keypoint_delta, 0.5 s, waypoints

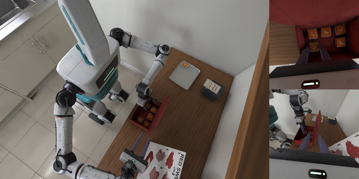R 94 807 51, 47 42 78, 86 -3 -50, 36. L 134 978 290, 22 97 -9, -49 3 -87, 44. Base. Camera 1785, 4 92 39, 100 -4 0

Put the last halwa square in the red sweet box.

R500500500 L500472501493499486507499512 B500500500
